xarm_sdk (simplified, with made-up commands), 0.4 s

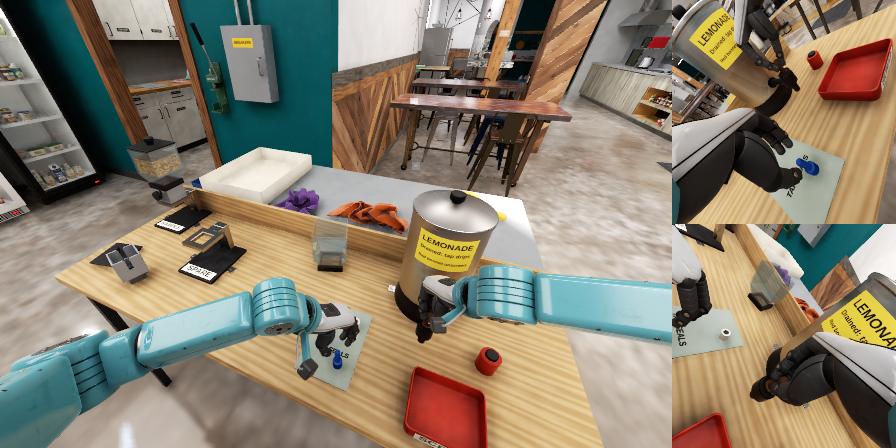R 505 -102 938, -1 0 -100, 94 35 0, 1, tips 15 38 124, 24 52 125, 6 56 126. L 433 81 889, 0 0 -100, -77 64 0, 31, tips 15 -24 124, 24 -70 125, 6 -70 125. Base. Camera 144 19 1410, 80 18 -58, 22 -98 0
right.set_servo_cartesian([505.4, -101.9, 938.4, -179.8, -0.3, 110.2])
right.set_gripper_position(12)
right.move_thumb(15.5, 37.8, 124.0)
right.move_index(23.9, 52.4, 125.0)
right.move_middle(6.3, 55.8, 126.4)
left.set_servo_cartesian([432.8, 81.4, 888.6, 179.7, 0.0, -130.0])
left.set_gripper_position(275)
left.move_thumb(15.1, -23.7, 123.9)
left.move_index(24.1, -69.8, 125.1)
left.move_middle(6.5, -69.8, 124.8)
base.move(0.0, 0.0, 0.0)

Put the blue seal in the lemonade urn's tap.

right.set_servo_cartesian([504.8, -101.5, 953.3, -180.0, -0.4, 110.4])
right.set_gripper_position(0)
right.move_thumb(17.5, 56.8, 116.0)
right.move_index(21.9, 43.4, 121.0)
right.move_middle(5.3, 41.8, 119.4)
left.set_servo_cartesian([432.4, 81.3, 888.8, 179.8, 0.0, -130.0])
left.set_gripper_position(274)
left.move_thumb(15.3, -24.0, 123.9)
left.move_index(24.1, -69.9, 125.1)
left.move_middle(6.4, -69.9, 124.8)
base.move(-0.1, 0.0, 0.0)
